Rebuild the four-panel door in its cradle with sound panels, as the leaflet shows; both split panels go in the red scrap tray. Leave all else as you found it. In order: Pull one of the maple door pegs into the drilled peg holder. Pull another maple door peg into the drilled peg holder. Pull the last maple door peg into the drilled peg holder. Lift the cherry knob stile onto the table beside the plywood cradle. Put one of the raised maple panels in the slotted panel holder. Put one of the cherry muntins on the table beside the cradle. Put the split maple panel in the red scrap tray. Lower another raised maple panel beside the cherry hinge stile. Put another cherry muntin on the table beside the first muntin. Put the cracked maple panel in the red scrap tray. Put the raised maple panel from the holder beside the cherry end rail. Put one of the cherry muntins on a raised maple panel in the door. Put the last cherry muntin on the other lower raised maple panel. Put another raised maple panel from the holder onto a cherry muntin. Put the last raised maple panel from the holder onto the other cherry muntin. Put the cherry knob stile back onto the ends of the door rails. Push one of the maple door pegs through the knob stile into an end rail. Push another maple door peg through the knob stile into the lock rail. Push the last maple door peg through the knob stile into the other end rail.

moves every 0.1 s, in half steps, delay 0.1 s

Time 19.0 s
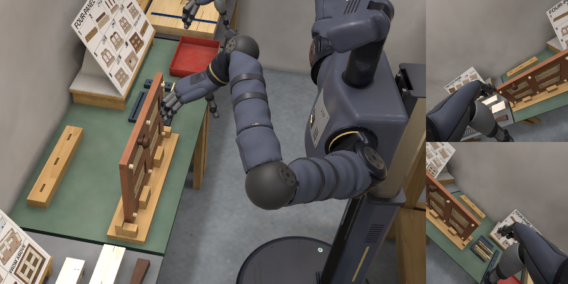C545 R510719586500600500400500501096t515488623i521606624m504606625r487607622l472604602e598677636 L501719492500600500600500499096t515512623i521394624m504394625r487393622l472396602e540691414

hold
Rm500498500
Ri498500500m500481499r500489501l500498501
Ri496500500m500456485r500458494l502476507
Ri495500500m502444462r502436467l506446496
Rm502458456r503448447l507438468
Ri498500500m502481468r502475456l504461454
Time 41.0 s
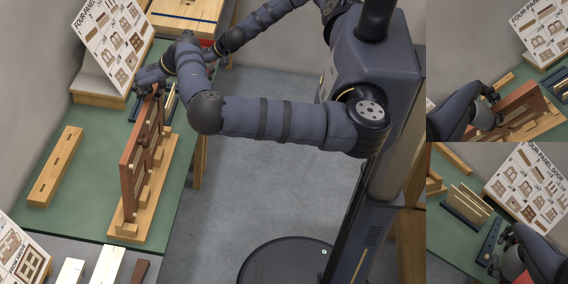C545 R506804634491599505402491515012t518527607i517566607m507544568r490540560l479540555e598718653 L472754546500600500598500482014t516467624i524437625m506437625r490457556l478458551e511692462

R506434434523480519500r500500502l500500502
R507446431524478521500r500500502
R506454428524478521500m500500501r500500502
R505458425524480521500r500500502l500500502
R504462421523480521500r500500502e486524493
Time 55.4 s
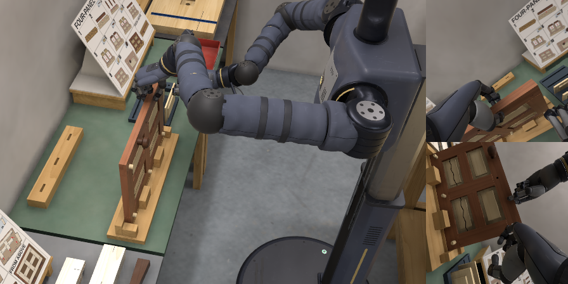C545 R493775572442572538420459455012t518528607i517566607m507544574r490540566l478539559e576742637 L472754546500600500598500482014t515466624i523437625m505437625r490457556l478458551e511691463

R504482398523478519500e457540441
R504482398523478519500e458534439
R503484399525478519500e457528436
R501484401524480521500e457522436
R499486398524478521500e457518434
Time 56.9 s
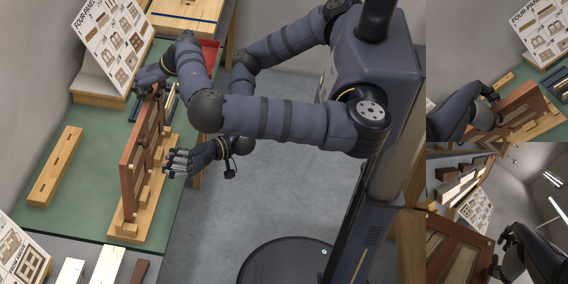C545 R482760488401503516484486402012t518528607i517566607m507544574r490540566l478539559e541750583 L472754546500600500598500482014t515466624i523437625m505437625r490457556l478458551e511691463

R439496481504496501500e482478479
R456498498
R475500506
R488500504500498500500
R495500502
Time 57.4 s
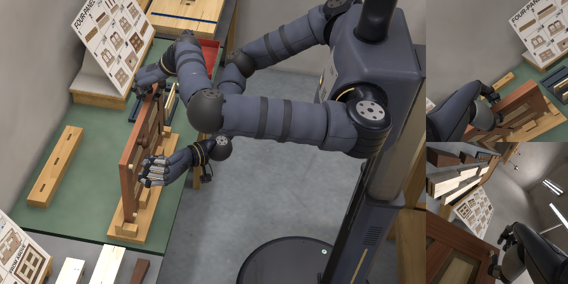C545 R469759482401499512488490401012t518528607i517566607m507544574r490540566l478539559e537745577 L472754546500600500598500482014t515466624i523437625m505437625r490457556l478458551e511691463

R497500501
hold
hold
R490498503
R480498504
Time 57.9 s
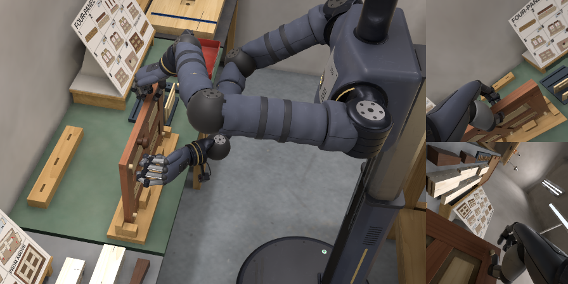C545 R468759483401499512489490401012t518528607i517566607m507544574r490540566l478539559e536745578 L472754546500600500598500482014t515466624i523437625m505437625r490457556l478458551e511691463

R475500504
R480500504
R484500503499498497500
R491500501
R496500501500500500500
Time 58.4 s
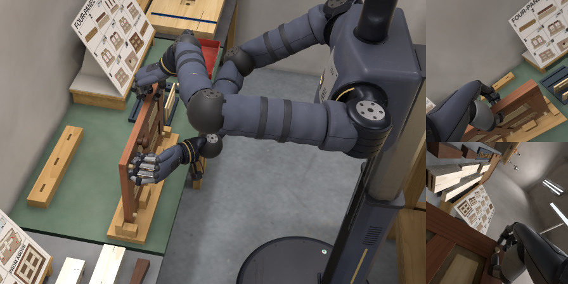C545 R462759484401500511489490401012t518528607i517566607m507544574r490540566l478539559e535743578 L472754546500600500598500482014t515466624i523437625m505437625r490457556l478458551e511691463

hold
hold
Rt500504500i501496500
Rt500505500i501495500
hold
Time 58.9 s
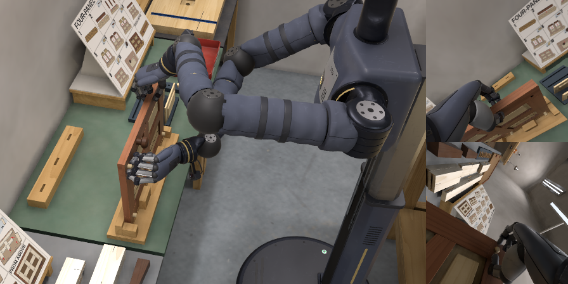C545 R462759484401500511489490401008t518530607i518563608m507544574r490540566l478539559e535743577 L472754546500600500598500482014t515466624i523437625m506437625r490457556l478458551e511691463

Ri500495500
Ri500495500
Rt500501500
Rt500503500i501495500
Rt500499500i500499500
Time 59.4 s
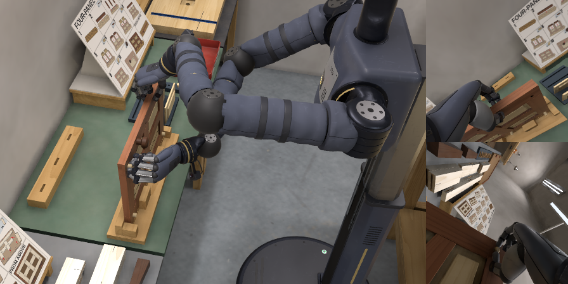C545 R462759484401500511489490401003t518533607i518558608m507544574r490540566l478539559e535743577 L472754546500600500598500482014t515466624i523437625m506437625r490457556l478458551e511691463

Rt500502498i500498498m500500499r500500499
Rt501504497i501496497m500500497r500500497l501500497
hold
R506500500i501495499m500500497r500500497
R515500499t500503499m500500497r500500497l501501498
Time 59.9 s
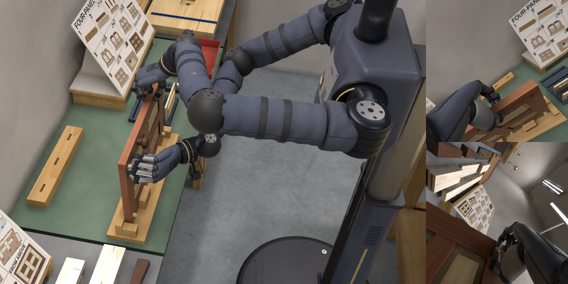C545 R462759484401500511489490401001t518534606i519558607m507544571r490540563l479539557e535743577 L472754546500600500598500482014t515466624i523437625m506437625r490457556l478458551e511691463

R522500497m500500497l501501498
R527500497t500504499i501494497m500500497r500500497l500501498
R540500495e503506503
R554500496t500503499i501496498m500500497r500500497l500500498e507510505
R573500510497504497500i500497498r500501499l500501499e518520517
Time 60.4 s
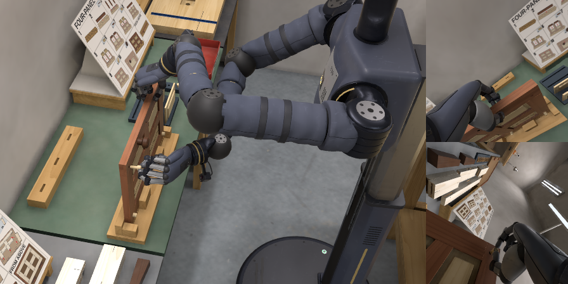C545 R472759482401500511489490401001t518534607i519556608m507544567r490540559l479540554e537745579 L472754546500600500598500482014t515466624i523437625m505437625r490457556l478458551e511691463

R587502530492508493500t500503499m499500500r499502500e527530531
R587506555486512491500m500500502l500500501e536536542
R576508575481516487500e541538552
R561508587477520481500t500504498i501496498m500500501e546534556
R550510594475522481500m500500499e549530559
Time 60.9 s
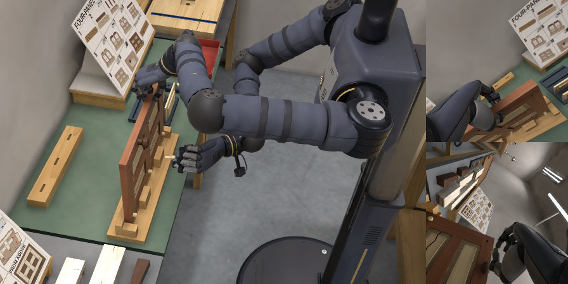C545 R492761496403511520478479405001t518534607i519556608m507544567r490542559l478541554e544752588 L472754546500600500598500482014t515466624i523437625m505437625r490457556l478458551e511691463

R539512600475524481500t500505498m500500498r500500499l500500499e550522564
R530512603475524481500i501495497m500501497r500501498l500501498e550514568
R522512607475524481500r500501497e549504572
R515514609475524481500m500501498l500501498e548496574
R506514610475522481500e548486576
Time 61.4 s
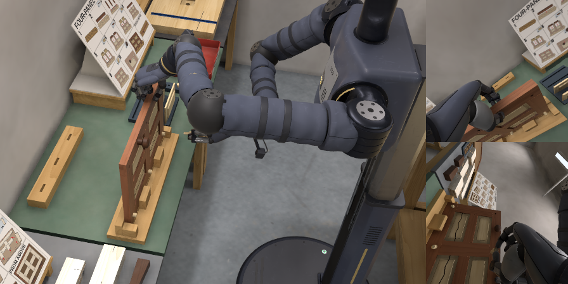C545 R501765525413536534454465419002t518534607i519556608m506545564r490543557l478542552e558757607 L472754546500600500598500482014t515466624i523437625m505437625r490457556l478458551e511691463

R500516610475522481500e548478576
R496516609477522481500i500496498e547470573
R492516607477522481500i501495498e545462571
R488518608475522481500i501496498e544456568
R483520609476522479500t501503498i501497498m500499501r500500501l501499501e543450566
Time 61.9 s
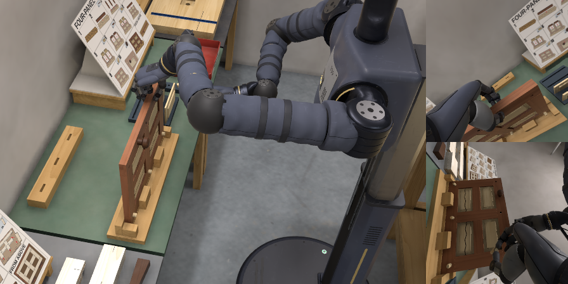C545 R501770555429559538432458440002t518534607i519556608m507545563r490543556l478542551e571750628 L472754546500600500598500482014t515466624i523437625m505437625r490457556l478458551e511691463

R479520609476522479500m500499503r500499502l501499502e541446559
R475520608475522481500r500499503l501499503e537440553
R471522607477522481500t500503499m500500503
R470524606477522481500
R466524605475522481500
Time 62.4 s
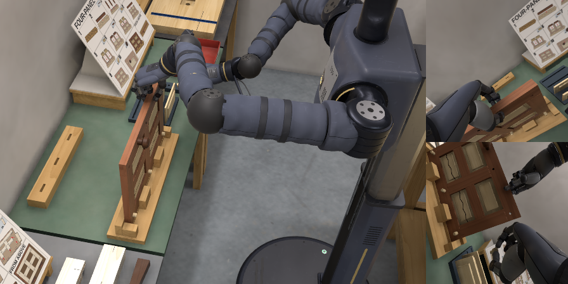C545 R495778587452581534413462468001t518534607i519556608m507544567r490542559l479541554e584732645 L472754546500600500598500482014t515466624i523437625m505437625r490457556l478458551e511691463

R464526604475522481500 Lm500507497
R460528603476522479500
R457530599476522479500
R455534599475520481500
R456538597477520481500e481486500
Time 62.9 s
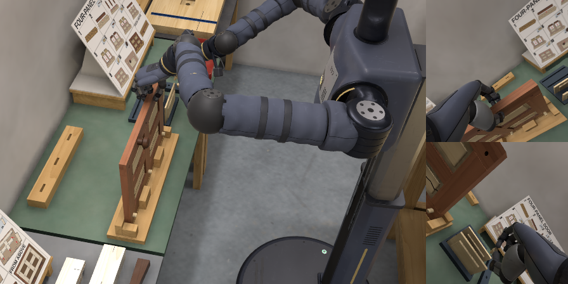C545 R486786612473594522404474492001t518534607i519556608m507544567r490542560l479541554e586725649 L472754546500600500598500482014t515467624i523437625m506437625r490457556l478458551e511691463

R455542594477522481500e470494494
R451548591477522481500e458502487
R452558583480518485500t500504498
R455564573483514488500i500496499m500500499r500500499l500500499
R469566553490508492500t500505497i500496498m500500498
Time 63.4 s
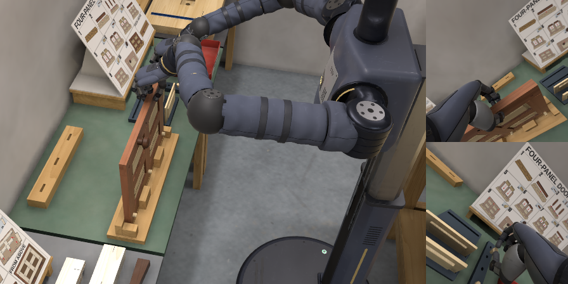C545 R473802638493600503401492515001t518534607i519556608m507544567r490542559l478541554e574726645 L472754546500600500598500482014t515467624i523437625m506437625r490457556l478458551e511691463

R483562532497504497500m500500497r500501498l500501498
R494552513t501505497i501495497r500501498
R499536502m500501498r500501498l500501498
R503518499t501504498i501496498
Rt500503499i500497499m500500501l501500500
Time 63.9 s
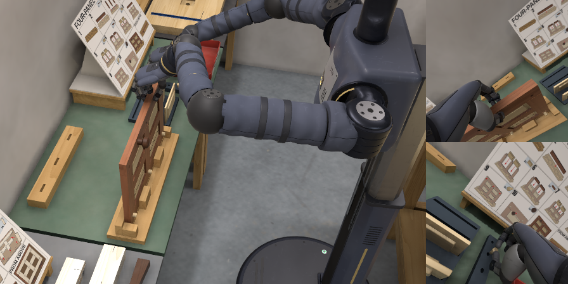C545 R470814643494600501402494517001t518534606i519556608m507545564r490543557l478542551e569731640 L472754546500600500598500482014t515467624i523437625m506437625r490457556l478458551e511691463

Rm500499502r500499502l501499502
Rm500499503
Rr500499503l500499502
hold
hold
R501504496
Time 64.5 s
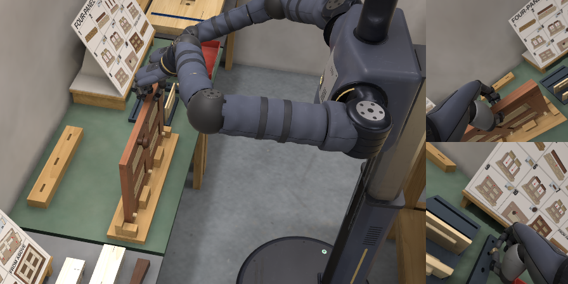C545 R470814643494600501402494517001t518534607i518556609m507544566r490541560l478541554e569731640 L472754546500600500598500482014t515467624i523437625m506437625r490457556l478458551e511691463

R501506496m500500502l501500501
R499506497
R500506500
R500504500
R499504502
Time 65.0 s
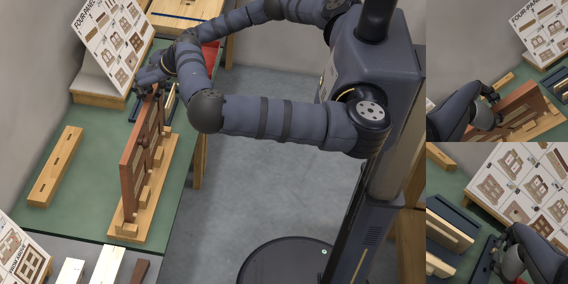C545 R470815642494600501402494517001t518534607i518556609m507544568r490542560l479540555e568732639 L472754546500600500598500482014t515467624i523437625m506437625r490457556l478458551e511691463

hold
R500504500
R500504500
R501506498
hold
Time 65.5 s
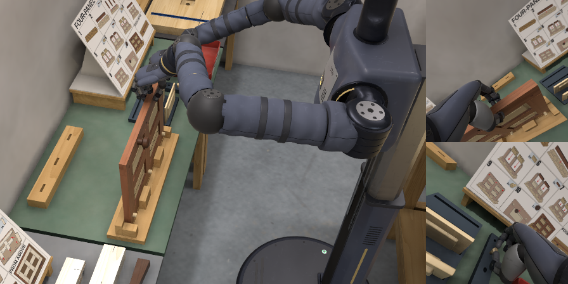C545 R470817642494600501402494517001t518534607i518556609m507544568r490542560l479540555e568733639 L472754546500600500598500482014t515467624i523437625m506437625r490457556l478458551e511691463

hold
hold
R500502500
R500506500
R502510501
R502510501
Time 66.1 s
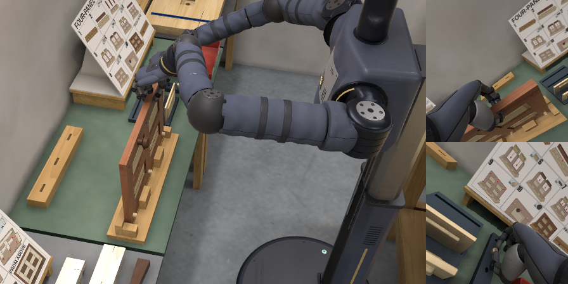C545 R470818642494600501402494517001t518534607i518556609m507544568r490542560l479540555e567733638 L472754546500600500598500482014t515467624i523437625m506437625r490457556l478458551e511691463

R500508500
hold
hold
Ri501496497
Rm500500499l500500499
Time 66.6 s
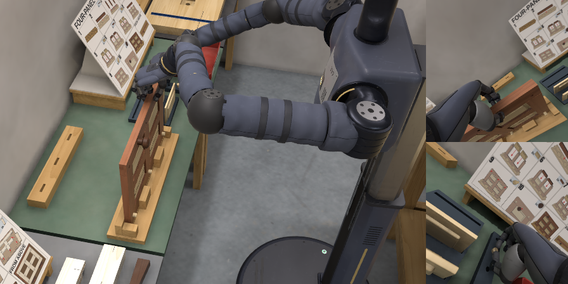C545 R470819643494600501402494517001t518534607i518556609m507544568r490542560l479540555e567734638 L472754546500600500598500482014t515467624i523437625m506437625r490457556l478458551e511691463

Rt501504499m500500498r500500499
Rt501503499r500501498
R500502500t501504499m500500498l500500499
Rt500503499
Rt500501500i500499500m500500501r500499500
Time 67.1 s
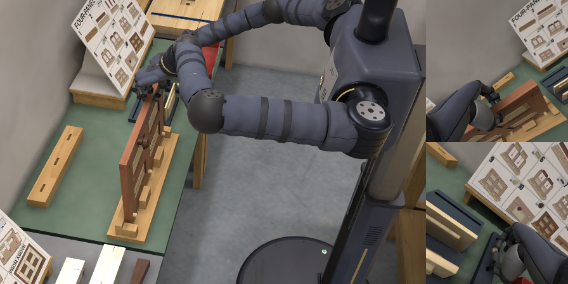C545 R470819643494600501402494517001t518534607i519556608m507544566r490542558l478540553e567734637 L472754546500600500598500482014t515467624i523437625m506437625r490457556l478458551e511691463

R500500500t500499500i500501500m500500501r500499501l500500501
R500498500t500498500i500502500
R500496500t500496501i500504500
R500486500t500493501i499509500m500500503r500500502l500500502
R500474500t500496500m500500505
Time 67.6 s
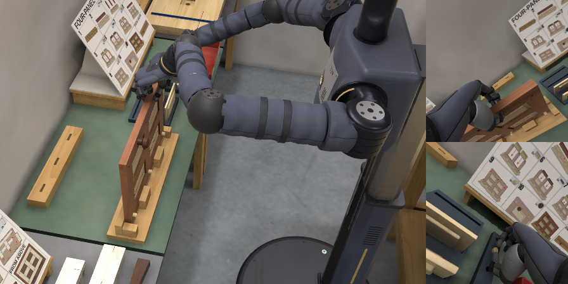C545 R470818642494600501402494517005t518531607i519559608m507544567r490541560l478540554e567734638 L472754546500600500598500482014t515467624i523437625m506437625r490457556l478458551e511691463

R500460500m500500506l500500503
R500452500r500500502
R500460500m500500503
R501472498r500500502l500500501
R501486498r500500502
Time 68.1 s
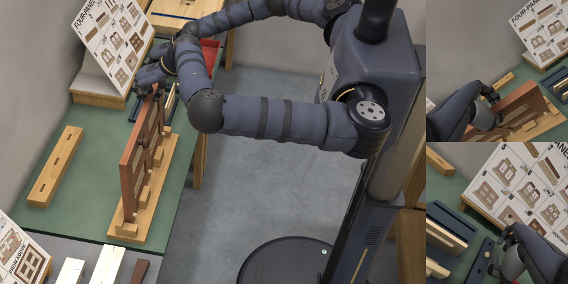C545 R470808642494600501402494517012t518528607i518566608m507544574r490541563l478540557e570729642 L472754546500600500598500482014t515467624i523437625m506437625r490457556l478458551e511691463

R500496500l501500501
Rr500500502
Rl501499501
Rr500499501
Rt500498504i499504506m499500504
Rt500487513i500516515m498504522l500499501
Rt500473517i502530517m498528544 Lt501485495i499508498
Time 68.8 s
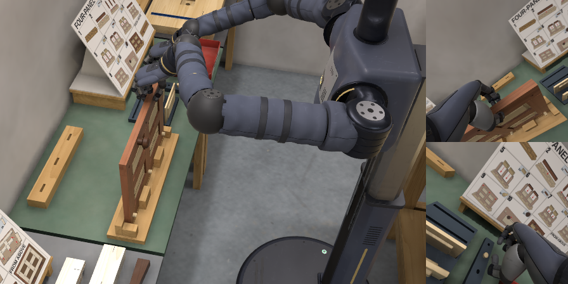C545 R470807643494600501402494517014t518526609i517569612m506543577r490540565l479539559e570729642 L472754546500600500598500482014t515467624i523437625m506437625r490457556l478458551e511691463

Rt499466512i504532509m500552544r500500501
Rt499473504i505521501m501553528
Rt497485499i505510498m501539508
hold
hold
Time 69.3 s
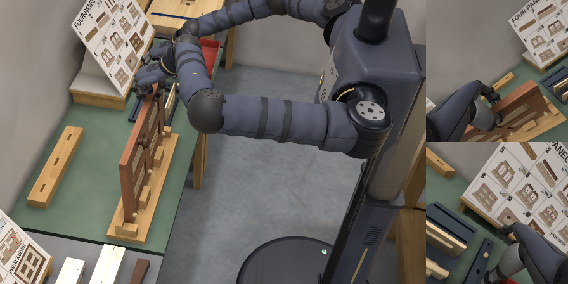C545 R470807643494600501402494517096t517489624i522604624m506599626r490540566l479539560e570729642 L472754546500600500598500482014t515467624i523437625m506437625r490457556l478458551e511691463

R502486488t499504501i500493501m500495500 Lt501489496i500506498m500505498
R501468473t500511501i500483501m500488500 L500498500t500496499i500502499m500502499
R501448454t500512501m500488500 L501496498t500501500i500499500m500499500
R504430440t500512500i500487500m500488500e504472514 L501492498t500502500i499498500m500498500
R505420430499500497500t500511500i500487500m500488500 L501482498t500503500i500497500m500497500
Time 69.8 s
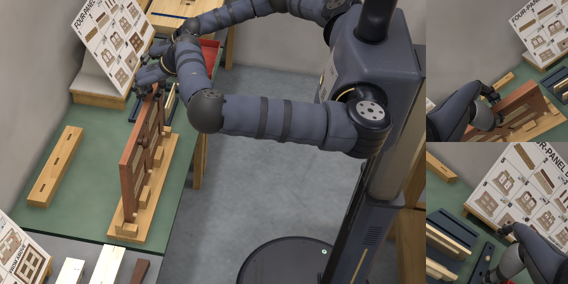C545 R470799635494600501402494517077t515499625i524590625m506594625r490540566l479539560e572725644 L472754546500600500598500482017t515468624i524436625m506436625r490457556l478458551e511691463

R505418425t500512500i500487500m500488500 L501470498t500504500i500496500m500496500
R504418421499500497500t500513500i500488500m500488500 L501448498t500508500i500493500m500494500r500502504l501502503
R504418421t500511500i500495500m500488500 L500430494r500501503l500501503
R504420421499500497500t500510500i500496500m500495500 L497424473r500502507l500501504
R502420420t500503500i500497500m500495500 L492428451m500498500r500500504l500501502e509458455
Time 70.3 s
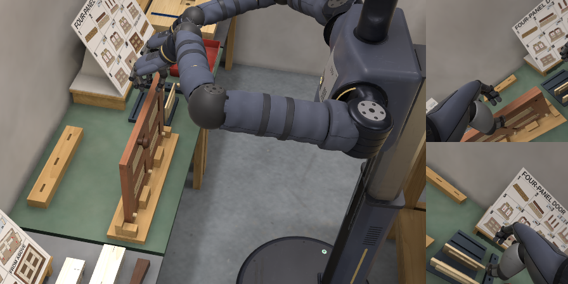C545 R472777614495600501402495518043t515517624i524574625m506575626r490540566l479539560e570720645 L472741545500600500598500482032t515476624i523429625m506430625r490458559l478459553e512684459

R504422417499500496500t500503500 L488440430r500500504l501502504e512466436
R504422417i499500500 L486458417r500500502e514480424
R502424416t500506499i500498500m500497499r500500498l500501498 L485476410r500500502l501501503e517490421
R504426415t500501499i500499500m500499499r499500500l500501500 L483488407r500500502e519500420
R504428415499500497500t500505499i500497500m500497499r500500499l500500499 L483498407l500500502e523504421
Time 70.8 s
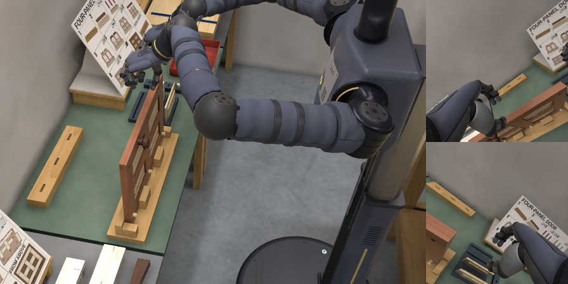C545 R472757594497600501402497518035t515521624i523572625m506572625r490540566l479539560e561717641 L469729527500600501598500482034t515477624i523428625m506428625r490459564l479461558e515678443

R503432412499500496500t500499500i500501500m500501500r500500501l500500501 L485508408r500501501
R505438406t500499501m500501501e437476451 L485522408
R504448402e440476447 L486538413
R505480406 L487556428
R505514417499500497500 L491568446
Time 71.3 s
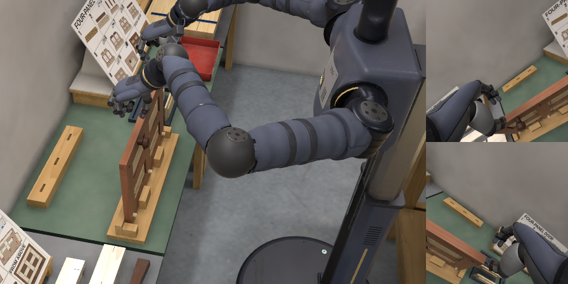C545 R474740569499600500402499518034t515522624i524571625m506571625r490540566l478539560e544712629 L464733502500600500598500482034t515477624i523428625m506428625r490460566l478461560e522682423

R503538450 L495570471
R500550483 L497566490
R500556500 L500558500
R501558503500498500500 L501548503e497514503
R501546503 L502534501e495508507
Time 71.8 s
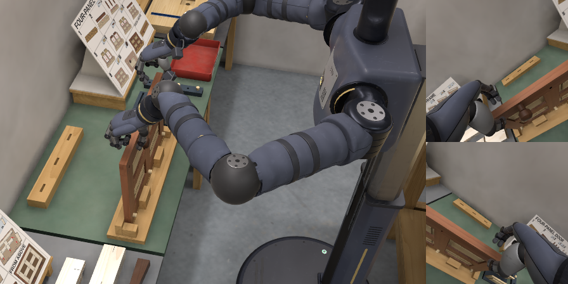C545 R474751557500600500402500518034t515522625i524572625m506571626r490540566l478539560e540719621 L463752494500600500598500482034t515477624i523428625m506428625r490460566l478461560e524692417

R500528500 L500520500e496512505
R501512498 L501512498e500508500
Re499498502
hold
L499496502
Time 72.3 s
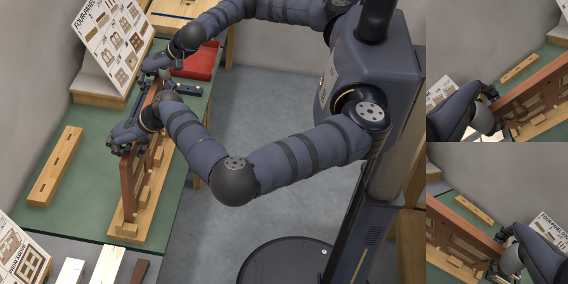C545 R474757557500600500401500517034t515522625i524572625m506571626r490540566l478539560e541720622 L463757494500600500598500482034t515477624i523428625m506428625r490460566l478461560e523694418

hold
L500500500
Rt500506500i500496500m500495500 Lt500496500i501504500m500504500
hold
Rt500506500i500496500m500494500 Li500504500m501504500
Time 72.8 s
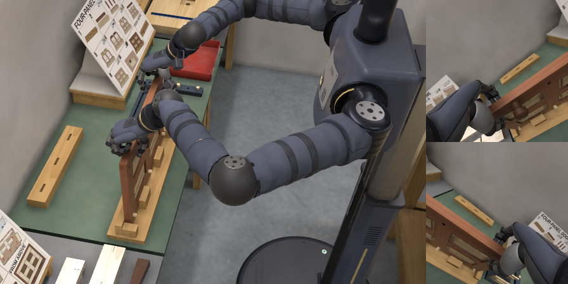C545 R474756557500600500402500517027t515526625i524569625m506568626r490540566l478539560e541720622 L463756494500600500598500482029t515475624i524431625m506431625r490460566l478461560e523693418

Rt500505500i500496500m500494500 Lt500497500i500505500m501504500
Rt500505500i500496500m500495500 Lm500504500
Rt500505500i500496500m500494500 Lt500497500i500505500m500504500
Rt500505500i500496501m500494500 Lt500497500i500505500m500504500
Rt500500499i500496500m500499499 Lt500497500i500505500m500504500
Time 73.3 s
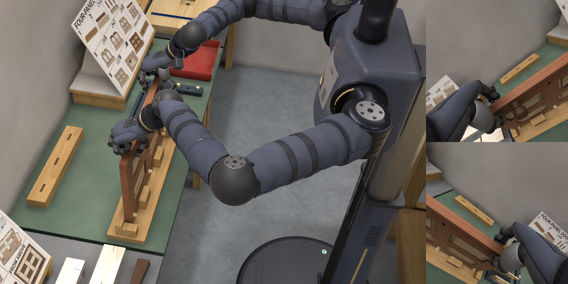C545 R474756557500600500402500517016t515531625i524563625m506562626r490540566l478539560e541720622 L463756494500600500598500482019t515471624i524437625m506437625r490460566l478461560e523693418

Rt500500499i500495500 Lt500497500i500505500m500504500
Ri500493500 Lt500501500i499500500m500505500
Rt500508498i500497499m500495499r500500499 Lt500499500i499502500m499500500
Rt501515497i499496498m500493498r500500497l501500498 Lt501493499i499504499m500501499r500500499l501499499
Rt502520495i498495497m500492498 Lt501486497i499507498m500503498r500500497l501500497
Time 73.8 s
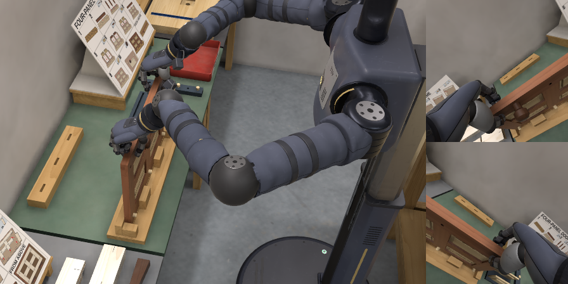C545 R474756557500600500402500517015t515530625i524560626m506560625r490540565l478539559e541720622 L463756494500600500598500482017t515471624i523440626m506439625r490460566l479461560e523693418

Rt502518495i498493497m500492497r500500497l501500497 Lt501485495i499508497m500506497
R500492500r500500497 L500492500t501486496r500500497l501500497
R500480500t501516495m499491496r500500497l501500497 L500480500t501486496i499510497m499507498r500500497l501499497
R500462500r500500497 L500460500
R502444501 L503442499r500500497l500500498
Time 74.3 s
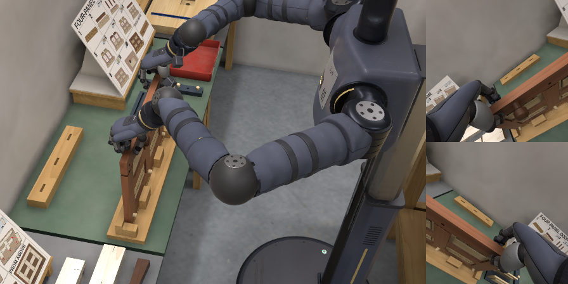C545 R474752557500600500402500517014t515532625i523561625m506561626r490540561l479539555e540718622 L463752494500600500598500483014t515470624i524441626m506440625r490460561l479460555e524692417

R519438494r500501497l500500498 L519440494t501485496i498509497r500499497l500500498
R548452485 L548454485
R565490476 L567490477
R571540472r499501498l500501498e509522503 L571538472m500506497r500499498l500499498e529512459
R562578473e513536500 L562578473
